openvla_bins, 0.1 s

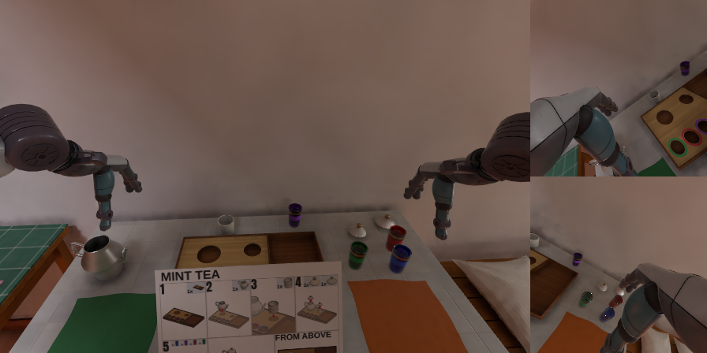R 383 81 621, 1 85 53, 3 -53 85, 119, tips 21 -14 152, 30 130 154, 6 130 154. L -351 65 635, 1 85 53, -3 53 -85, 119, tips 21 14 152, 30 -130 154, 6 -130 154. Base. Head 1 32. Camera 748, 0 -85 -53

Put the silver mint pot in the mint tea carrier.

128 128 128 128 128 128 255 128 128 128 128 128 128 128 128 128 128 128 128 128 128 128 255 128 128 128 128 128 128 128 128 128 133 120 130 128 128
